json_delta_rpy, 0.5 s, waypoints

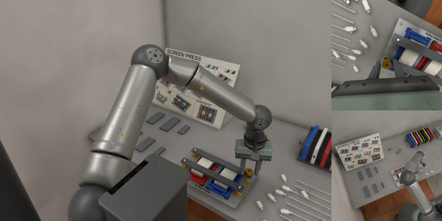R -111 -495 65, 0 0 -100, 89 46 0, 35. Camera -318 177 757, 54 -64 -55, -79 -62 -5

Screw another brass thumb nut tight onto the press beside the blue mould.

{"arm": {"position": {"x": 4.9, "y": -18.9, "z": 28.8}, "rotation": {"roll": -0.2, "pitch": 0.0, "yaw": 9.2}}}
